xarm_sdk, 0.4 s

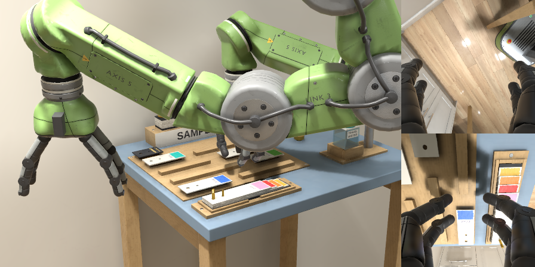R 392 -65 907, -1 1 -100, -91 40 1, 43, tips 18 -30 146, 18 30 147, -18 30 147, -18 -30 147. L 442 350 987, 6 -6 -100, -83 -56 -2, 126, tips 18 74 147, 18 -74 147, -18 -74 147, -18 74 147. Base. Camera -223 914 1368, 56 -76 -34, -81 -58 -3
right.set_servo_cartesian([391.8, -65.1, 907.2, 179.4, 0.2, -113.8])
right.set_gripper_position(291)
right.move_thumb(18.4, -29.5, 146.3)
right.move_index(18.4, 29.6, 146.6)
right.move_middle(-18.4, 29.8, 146.7)
right.move_ring(-18.4, -29.9, 146.9)
left.set_servo_cartesian([442.2, 350.1, 987.3, -178.9, -4.7, -55.7])
left.set_gripper_position(850)
left.move_thumb(18.4, 74.0, 146.6)
left.move_index(18.4, -74.1, 146.5)
left.move_middle(-18.4, -74.1, 146.5)
left.move_ring(-18.4, 74.1, 146.5)
base.move(0.0, 0.0, 0.0)

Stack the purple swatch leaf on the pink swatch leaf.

right.set_servo_cartesian([439.0, -150.3, 906.7, 179.9, -0.2, -114.4])
right.set_gripper_position(293)
right.move_thumb(18.4, -29.6, 146.3)
right.move_index(18.4, 30.1, 146.5)
right.move_middle(-18.4, 29.9, 146.7)
right.move_ring(-18.4, -30.7, 146.8)
left.set_servo_cartesian([442.3, 350.1, 987.3, -178.8, -4.7, -55.7])
base.move(-0.2, 0.0, 0.0)
